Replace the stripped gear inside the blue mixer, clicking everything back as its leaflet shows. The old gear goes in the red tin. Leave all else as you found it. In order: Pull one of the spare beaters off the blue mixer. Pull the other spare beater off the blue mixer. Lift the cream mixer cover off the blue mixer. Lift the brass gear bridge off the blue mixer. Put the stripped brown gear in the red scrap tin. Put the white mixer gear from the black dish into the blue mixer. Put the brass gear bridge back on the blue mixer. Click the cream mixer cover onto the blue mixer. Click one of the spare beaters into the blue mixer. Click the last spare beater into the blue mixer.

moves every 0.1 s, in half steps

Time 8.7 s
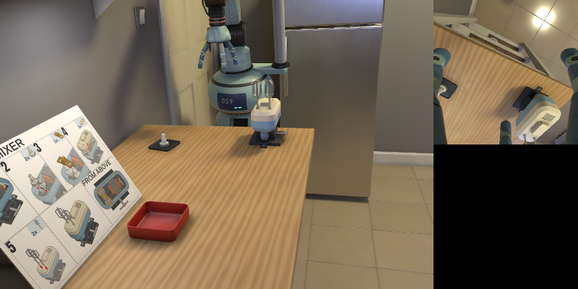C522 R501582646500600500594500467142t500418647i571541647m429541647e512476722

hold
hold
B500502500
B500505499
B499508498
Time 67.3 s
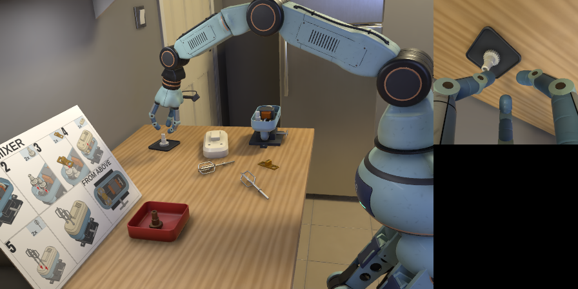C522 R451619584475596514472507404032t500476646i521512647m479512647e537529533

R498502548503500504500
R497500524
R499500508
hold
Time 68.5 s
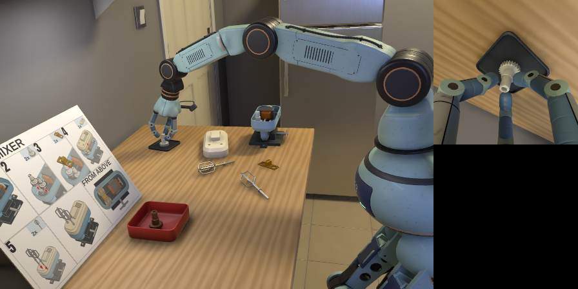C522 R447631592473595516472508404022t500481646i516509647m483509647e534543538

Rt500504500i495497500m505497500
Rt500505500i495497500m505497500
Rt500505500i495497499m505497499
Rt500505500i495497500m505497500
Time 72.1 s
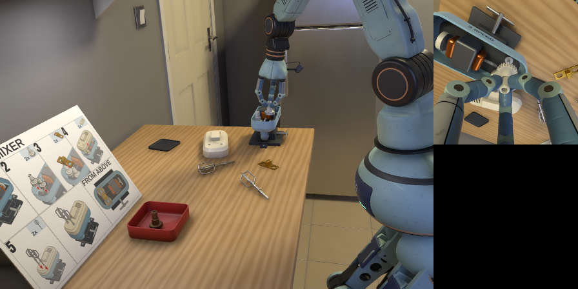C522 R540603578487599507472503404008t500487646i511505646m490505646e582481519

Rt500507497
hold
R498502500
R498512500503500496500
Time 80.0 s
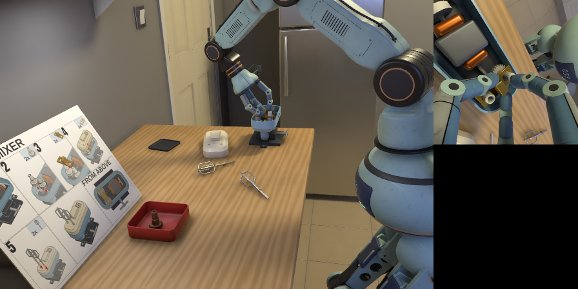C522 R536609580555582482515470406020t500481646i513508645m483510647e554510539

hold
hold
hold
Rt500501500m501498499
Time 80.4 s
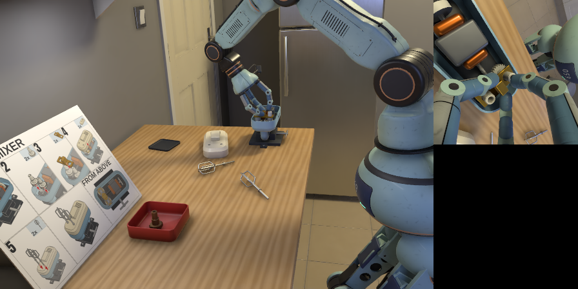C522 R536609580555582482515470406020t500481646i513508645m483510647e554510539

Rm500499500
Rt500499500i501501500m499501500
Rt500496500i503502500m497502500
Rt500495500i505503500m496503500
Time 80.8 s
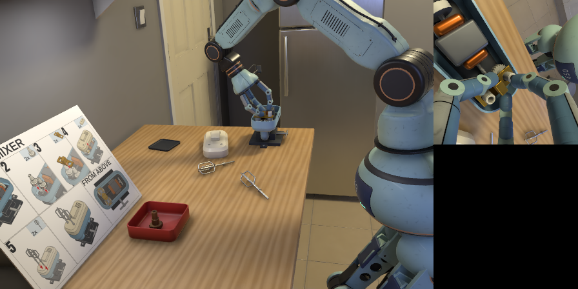C522 R536609580555582482515470406023t500480647i514509645m482511647e554510539

Rm496502500
Ri505502501
Rt500499500i504502501m499500500
hold
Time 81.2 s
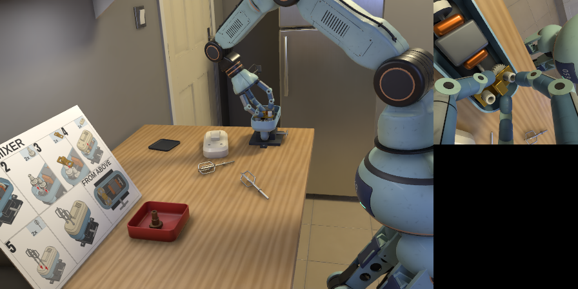C522 R536609580555582482515470406032t500476647i520512646m478513647e554510539

hold
R500476500
R494454501502500502500t500494500i506503501m495503500
R477452503505504509500t500492500i508504501m493504500
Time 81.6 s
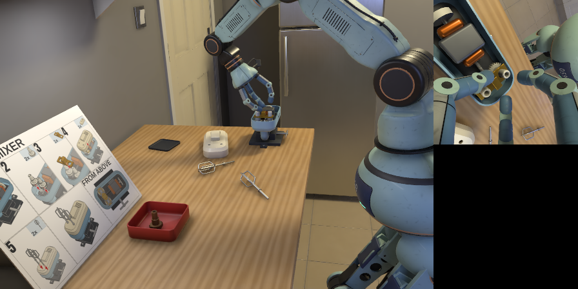C522 R535604580554582483515470406035t500474647i522513646m478513647e555508538

R457462504508508517500t500493500i507504500
R443490504509510521500
R435518505513512526500
R428534507512512528500
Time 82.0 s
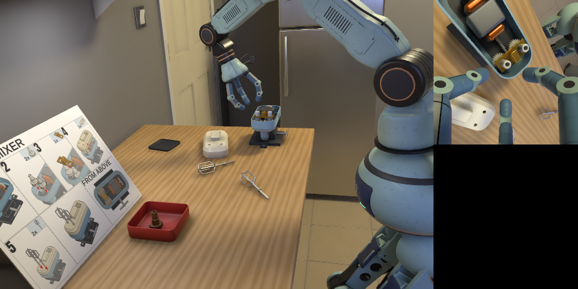C522 R521603581537592486511481402050t500467647i529516646m472517647e556506536

R426540508514512530500
R424544508514514530500
R425544506514514530500
R427544506514512530500
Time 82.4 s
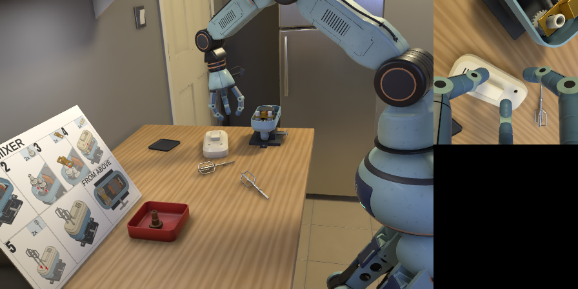C522 R504612583515599493504493400050t500467647i529517646m471517647e553509536

R430540507514512528500
R447532505511510524500
R463522503508506517500
R482512502
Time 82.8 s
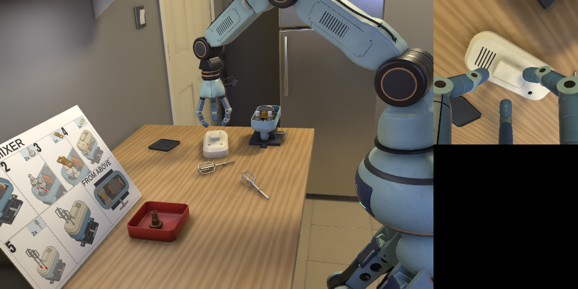C522 R493618584501600500499500400050t500467647i529517646m471517647e551511536

hold
R500500500
hold
hold
hold
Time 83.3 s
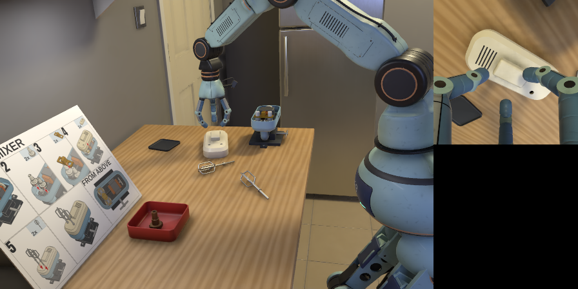C522 R493618584500600500499500400050t500467647i529517646m471517647e550511536

R500522500
R500544500t500505500i496498500m505497500
R500548500
R500538500t500505500i496498500m505497500
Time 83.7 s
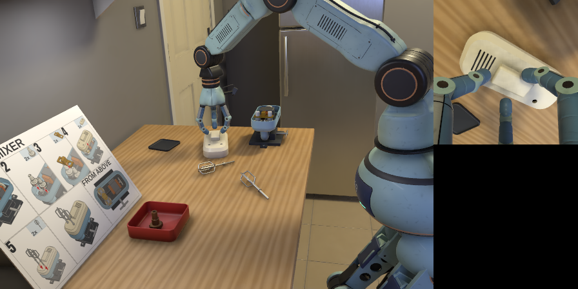C522 R493626584500600500499500400043t500471647i526515646m474515647e549514537

R500522500t500505500i496498500m505497500
Rt500505500i496498500m505497500
Rt500505500i496498500m505497500
Rt500506498i494496498m507496497
Rt500517492i479488489m522487488
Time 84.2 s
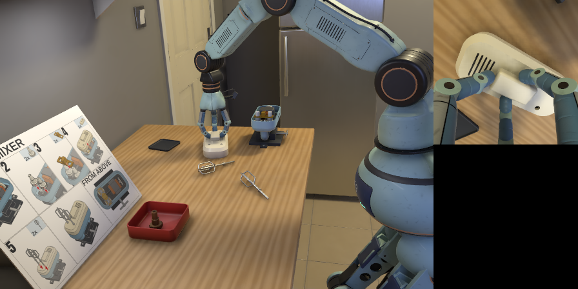C522 R493628584500600500499500400035t500476647i524514647m479512647e548516538

Rt500523488i472484483m529484481
Rm527484483
Rm527485483
Rt500520490
hold
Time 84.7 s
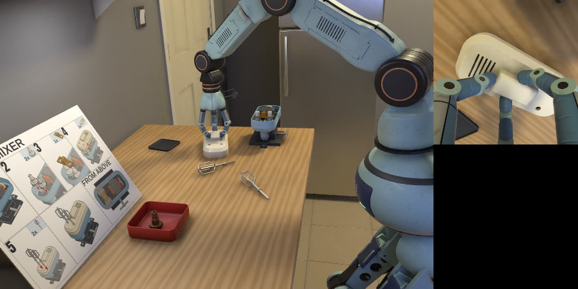C522 R493628584500600500499500400031t500478646i522513646m480511646e548516538

R500496500
R500476500500502500500
R504452501
R516430502500504500500
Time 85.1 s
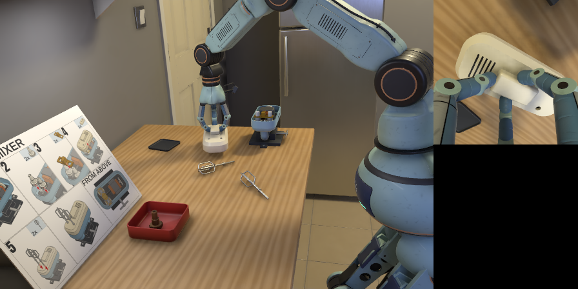C522 R493621584500600500498500400031t500478646i522513646m480511646e549513536

R527418506500508500500t500521489i471484483m528484481
R533410508500510500500t500524487i468483479m532483478
R535410509500510500500t500527485i465481476m534481474
R543414510500510500500t500528484i464480474m536480473
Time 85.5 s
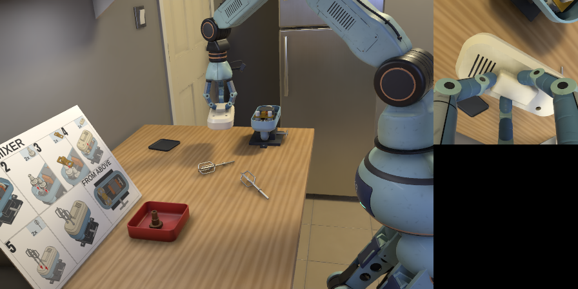C522 R501602586499600501490500400030t500479645i522513646m481511646e558502533

R555422513498512500500
R572442520498512498500t500527484
R586466524500512498500
R592486524500510500500
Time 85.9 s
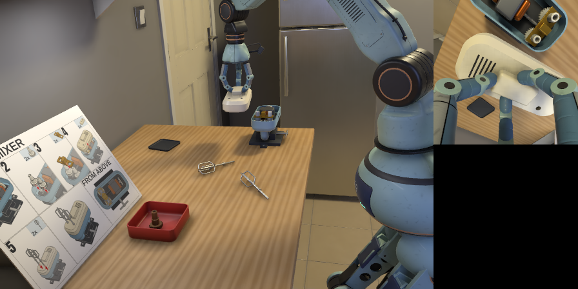C522 R515591590499600500482500402030t500479645i522513645m481511646e568492530

R594498525498510500500
R590510524498510498500
R580516521500510498500
R562516516
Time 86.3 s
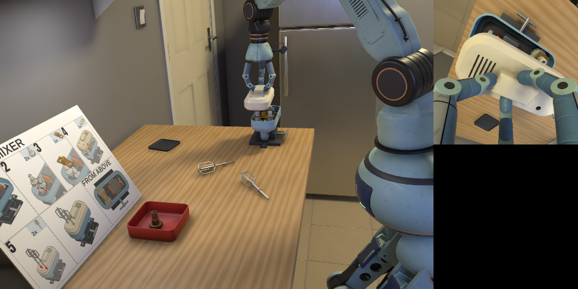C522 R534593595499600500475499403030t500479645i522513645m481511646e576488530

R543512510500504498500
R522508505
hold
hold
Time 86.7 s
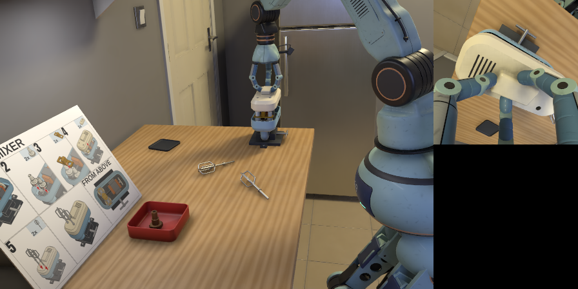C522 R540595597500600500473500404030t500479645i522513645m481511646e578488531

hold
R500516502498500500500t500526485i463481473m536481472
R499532506496500501500
R497538506
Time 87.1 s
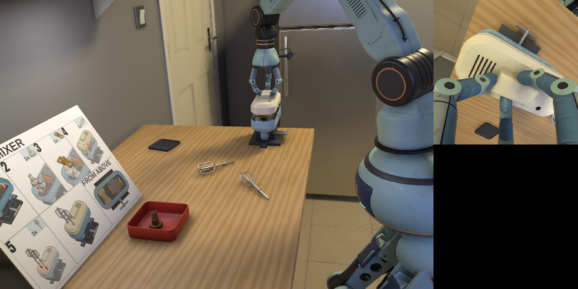C522 R540599598499600498473498404030t500479645i522513645m481512646e577489533

R498538502
R500532500
R500526498
R500524500
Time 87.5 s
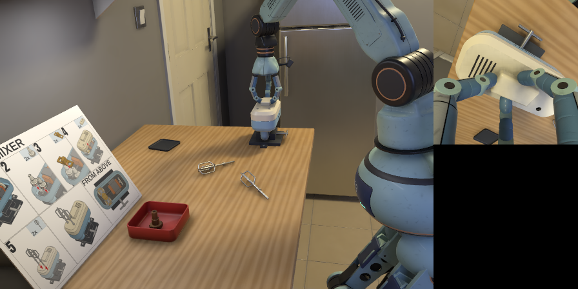C522 R540605598499600498473498404029t500479645i522513645m481511645e575492536

R500524500
R500524498t500527484i465480475m535479473
hold
hold
R500506498
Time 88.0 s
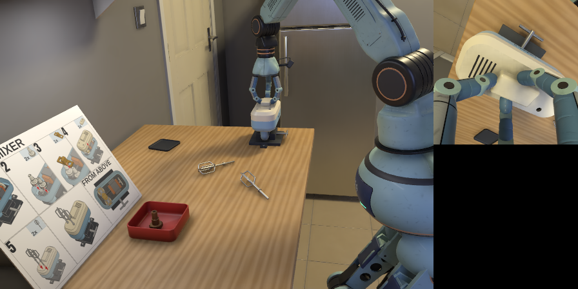C522 R540606598499600499473498404029t500480644i522512645m481511645e575492536

R500494498
R500492498
hold
hold
Rt500515493i480489490m520489489
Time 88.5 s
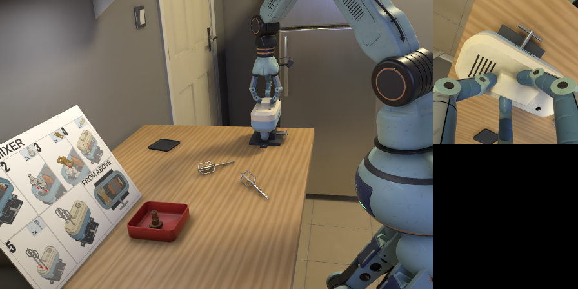C522 R540605598499600498473498404029t500479645i522512645m481511645e575492536

Rt500501500i499500500m501500500
Rt500498500i502501500m498501500
Rt500497500i503502500m497502500
Rt500497499
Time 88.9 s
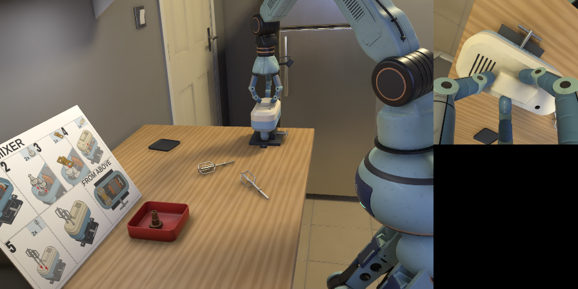C522 R540604597499600498473498404036t500475645i525513646m477512646e575492536

hold
Ri499500500
Rt500497501i500501500m497502500
Rt500497501i501501500
Rt500496501
Ri501501501
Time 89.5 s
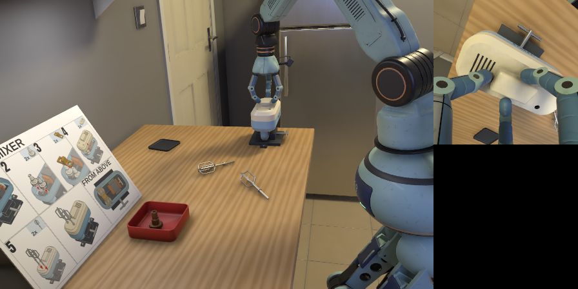C522 R540604597499600498473498404044t500470646i526515646m474515646e575492536

Rt500498501
Ri501500501
R498488500m499501500
R498464498500502500500
R490448487502504498500t500501500i499500500m500500501
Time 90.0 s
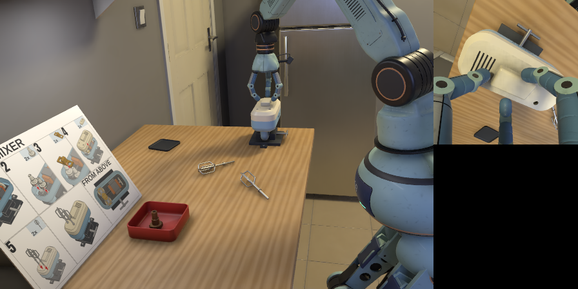C522 R540601597499600498472498404046t500469647i527515647m473515646e576490534

R474446470504508497500
R456456452509514493500m501500500
R446470436511518491500
R439492429511520491500
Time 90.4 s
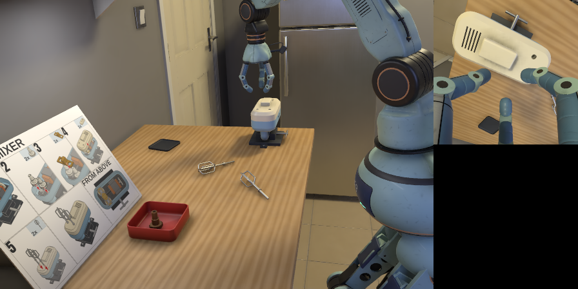C522 R531591587504600504463505407044t500470647i526515647m474515647e576486524

R437518429511520491500
R437534429511518491500
R439540429511518491500
R439542431513518492500
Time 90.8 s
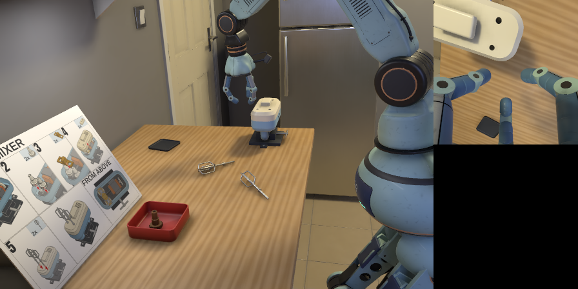C522 R518597572512598512451517414044t500470647i526515647m474515646e568487518

R439542431513520492500
R439542429511520493500
R439542429511518493500
R439542431511518491500
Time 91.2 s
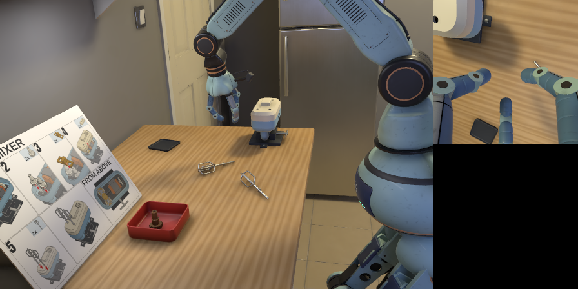C522 R505606556520596520441528424044t500470647i526515647m474515646e556494514

R437542431511520491500
R437542429511520491500
R439542429511518493500
R440540433511516493500
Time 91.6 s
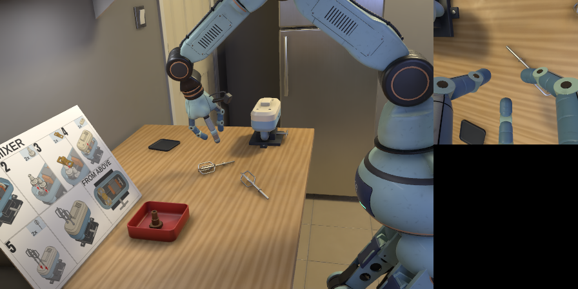C522 R492615540530592525433539437044t500470647i526515647m474515646e542507508

R444538436511516493500
R453532445509514493500
R465524461507510495500
R481516477504506499500
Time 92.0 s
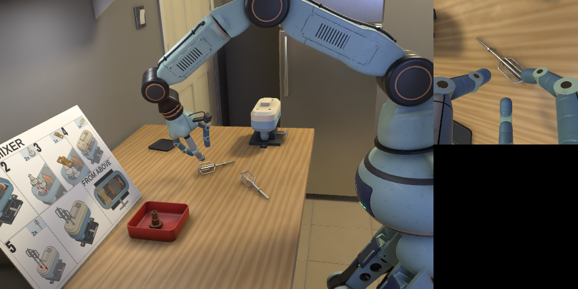C522 R482622529537589528430547446044t500470647i526515647m474515646e532520502

R491506491
R498500498
hold
hold
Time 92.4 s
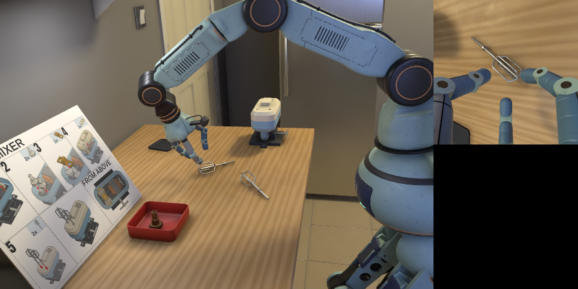C522 R481623527538588528429547448044t500470647i526515647m474515646e531522501

R507516507498500500500
R515532512
R515538512
R515536510t500505500i495497500m504497500
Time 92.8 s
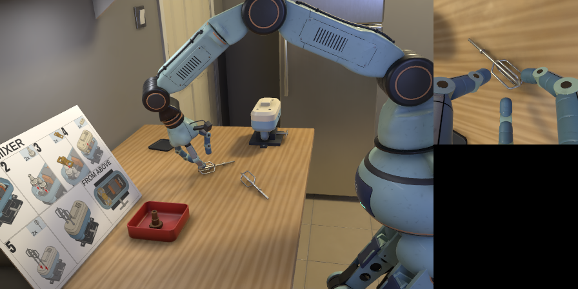C522 R483629529538588528429547448044t500470647i526515647m474515646e530523503

R515532508
R513526508t500505500i495497500
R507516505t500505500i495497500m504498500
Rt500505500i495497500m504498500
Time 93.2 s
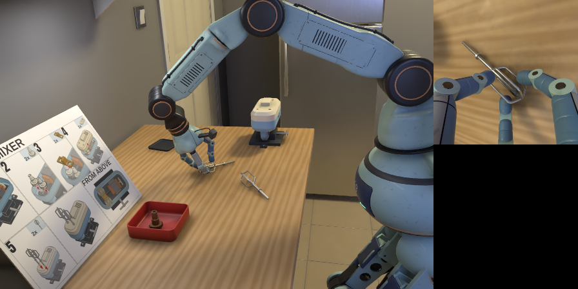C522 R486634531538588528429547448032t500476647i521512647m478512646e530524504

Rt500505500i495497500m504498500
Rt500505500i495497500m504498500
Rt500505500i495497500m504498500
Rt500505500i495497500m504498500
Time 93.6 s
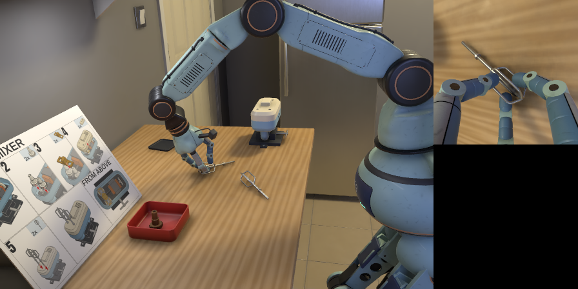C522 R486634530538588528429547448022t500482647i515509647m482510647e530524504

Rt500505500i495497500m504497500
Rt500505500i495497499m504497500
Rt500505500i494497499m504497500
Rt500505500i495497500m505497500
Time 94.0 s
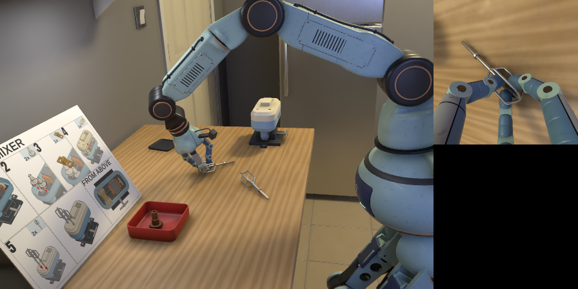C522 R486634530538588528429547448009t500489647i509506647m487507647e530524504

Rt500505500i495497500m505497500
Ri500500499m501500500
Rt500507495i489494492m511494493
Rt500514490i479488484m521489485
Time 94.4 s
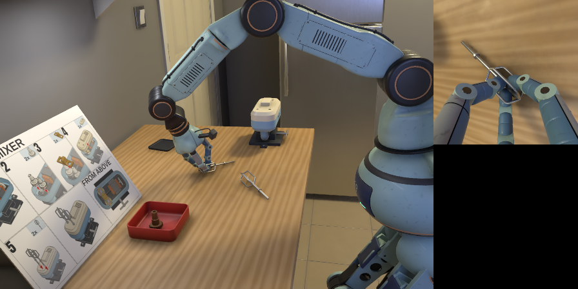C522 R486634530538588528429547448005t500492647i509505648m488507648e530524504

Rt500519487i473484478m527484479
Ri474485480m525486481
R500498502
R502478502t500517490
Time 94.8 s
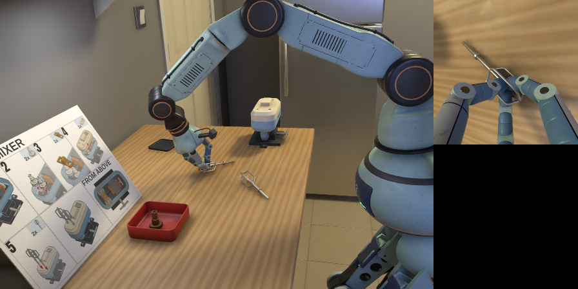C522 R486634531539588528429548448000t500494644i507504646m491505646e530525504

R507456505i475486481
R518440513
R524430517498502502500t500515490m523492485
R522422517497504504500m523494485
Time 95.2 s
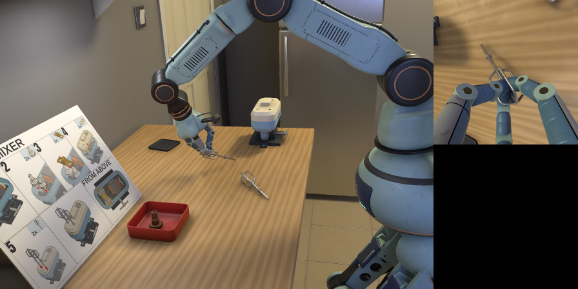C522 R489622533538589527428546448000t500497643i506504646m492501644e535515505

R520422519499506506500i475486480
R527430528498514514500m524494485
R536442535497520522500
R541448540495522524500
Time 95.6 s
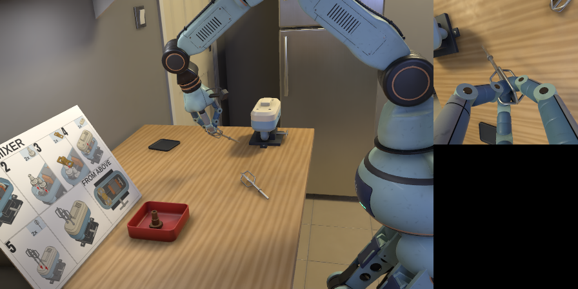C522 R493608538532592523421539453000t500499642i506503646m492501644e547501507

R541450542495522524500
R539450542497524526500t500512492m524495484
R539450540497524526500
R539450540495522524500m524496485
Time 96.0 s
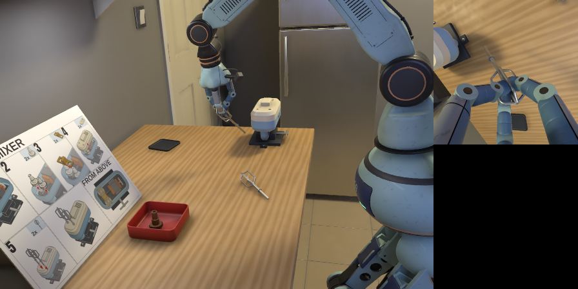C522 R503595548514598515407518469000t500499642i506503646m492502644e563489509

R539452540495522524500
R539452540497522524500m524496485
R539450540497522524500
R539450540497522526500i475485480
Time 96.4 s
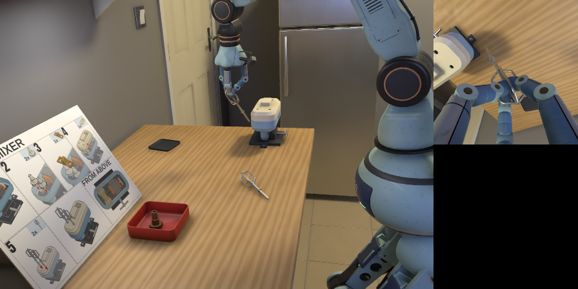C522 R511585557498599510401499485000t500499642i506503646m492503645e577481508

R539452540495522526500
R543458542495524526500
R543468544497524524500m524496485
R544482546497522524500i475485479
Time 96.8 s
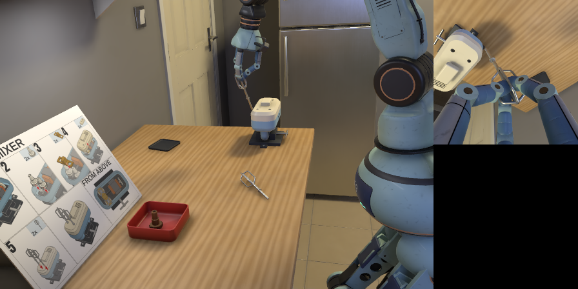C522 R519575566480598508402480504000t500499642i506503646m492503645e588476505

R546494549497522524500
R548504549497522524500
R546510547497520524500
R534510535498514518500i475485479m524496485
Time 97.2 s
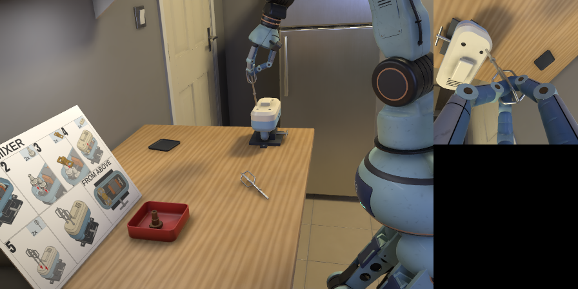C522 R528575576466593510408464518000t500499642i507503646m492503645e592475506

R523508525498510512500
R511504512
hold
Ri475486480m524493484
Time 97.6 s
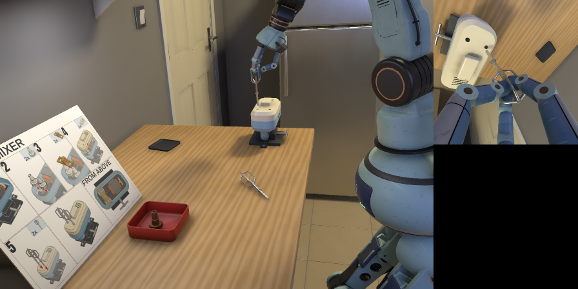C522 R532576581459591511413458524000t500500642i507503646m493504644e593475507

R500500500500502500500t500511493m522495486
Rt500509494i476488482m519496488
Rt500506497i480491487m515498493
R502504500496502501500i479491486m514498493
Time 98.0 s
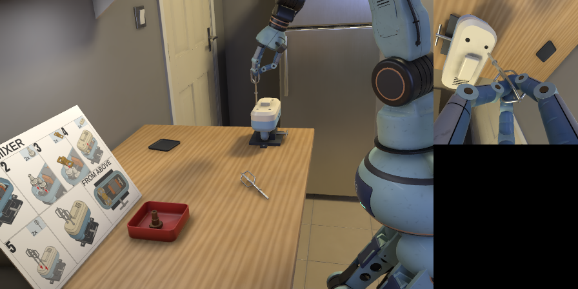C522 R532576581459591511413458525000t500500642i508502646m495504644e593475507

R502508500490506501500
R502514502490506501500
R502520502494504499500
R502524500m514498493
